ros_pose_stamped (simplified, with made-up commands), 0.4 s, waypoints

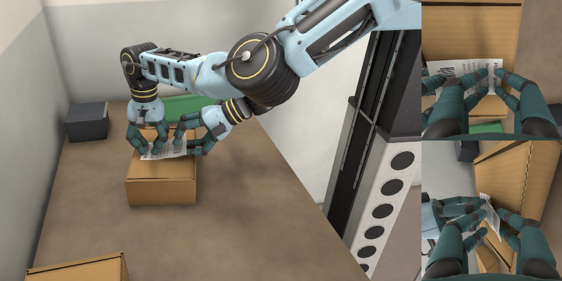R 412 12 103, 84 -5 -54, -54 3 -84, 15, tips 18 -16 130, 19 16 131, -19 18 131, -19 -15 130. L 493 5 92, 3 0 -100, 100 -6 3, 11, tips 19 14 131, 19 -14 131, -19 -14 131, -19 13 131. Base. Camera 393 693 554, -7 -83 -55, -100 8 -1
right_pose: {position: {x: 0.4115, y: 0.0115, z: 0.1029}, orientation: {x: -0.602, y: 0.640, z: -0.349, w: 0.326}}
right_gripper: {position: 0.0151}
right_thumb: {thumb_x: 0.0185, thumb_y: -0.0156, thumb_z: 0.1305}
right_index: {index_x: 0.0186, index_y: 0.0157, index_z: 0.1308}
right_middle: {middle_x: -0.0186, middle_y: 0.0184, middle_z: 0.1308}
right_ring: {ring_x: -0.0186, ring_y: -0.0154, ring_z: 0.1304}
left_pose: {position: {x: 0.4929, y: 0.0046, z: 0.0917}, orientation: {x: 0.729, y: 0.684, z: 0.011, w: 0.012}}
left_gripper: {position: 0.0111}
left_thumb: {thumb_x: 0.0189, thumb_y: 0.0137, thumb_z: 0.1308}
left_index: {index_x: 0.0186, index_y: -0.0136, index_z: 0.1307}
left_middle: {middle_x: -0.0186, middle_y: -0.0135, middle_z: 0.1308}
left_ring: {ring_x: -0.0186, ring_y: 0.0135, ring_z: 0.1309}
base: {forward: 0.0000, left: 0.0000, turn_left: 0.000}

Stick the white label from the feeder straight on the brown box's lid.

right_pose: {position: {x: 0.3930, y: 0.0123, z: 0.1050}, orientation: {x: -0.603, y: 0.640, z: -0.348, w: 0.326}}
right_gripper: {position: 0.0150}
right_thumb: {thumb_x: 0.0185, thumb_y: -0.0163, thumb_z: 0.1305}
right_index: {index_x: 0.0186, index_y: 0.0161, index_z: 0.1307}
right_middle: {middle_x: -0.0186, middle_y: 0.0180, middle_z: 0.1312}
right_ring: {ring_x: -0.0186, ring_y: -0.0157, ring_z: 0.1304}
left_pose: {position: {x: 0.4921, y: 0.0061, z: 0.0852}, orientation: {x: 0.728, y: 0.686, z: 0.010, w: 0.009}}
left_gripper: {position: 0.0123}
left_thumb: {thumb_x: 0.0192, thumb_y: 0.0141, thumb_z: 0.1311}
left_index: {index_x: 0.0186, index_y: -0.0147, index_z: 0.1318}
left_middle: {middle_x: -0.0186, middle_y: -0.0140, middle_z: 0.1313}
left_ring: {ring_x: -0.0186, ring_y: 0.0142, ring_z: 0.1313}
base: {forward: -0.0001, left: -0.0001, turn_left: 0.000}
